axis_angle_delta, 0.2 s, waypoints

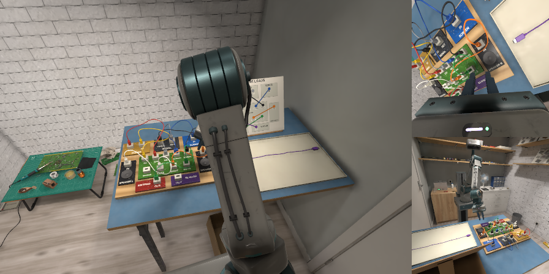R 559 -22 950, 24 19 -95, -54 -78 -30, 23. Base. Head -16 43. Camera 3 127 1551, 70 -20 -68, -28 -96 0

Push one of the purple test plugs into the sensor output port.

position: 0.1 -2.2 0.0; rotation: 0.62 0.50 -0.60 9.9
base: 0.0 0.0 0.0
